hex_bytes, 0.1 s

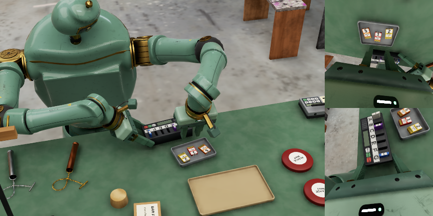R -91 920 992, 67 71 21, 30 0 -95, 70. L 45 860 930, -13 95 28, -96 -5 -27, 33. Camera 1801, -3 63 77, 100 4 0

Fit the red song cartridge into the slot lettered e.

7FF8017FF8008008007668317FA8678017EB7CDB35
